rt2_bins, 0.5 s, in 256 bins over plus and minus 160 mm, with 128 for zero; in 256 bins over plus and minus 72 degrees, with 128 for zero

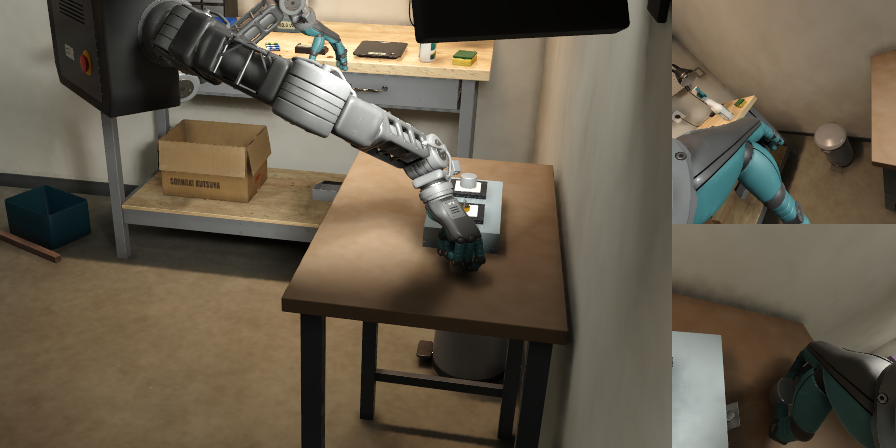R 404 -603 5, 0 0 -100, 0 -100 0, 18, tips 17 23 106, 17 68 107, 7 44 72, -10 40 64. L 632 188 187, 0 0 -100, -100 0 0, 96, tips 15 12 123, 21 -106 124, 4 -106 125, -13 -107 122. Base. Camera -580 -1599 740, 52 74 -42, 82 -57 1

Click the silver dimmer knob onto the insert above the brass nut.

0 140 139 155 128 128 128 249 129 131 127 129 125 127 128 128 124 128 128 124 128 128 128 128 128 128 0 128 128 128 128 128 128 128 128 128 128 128 128 128 128 128
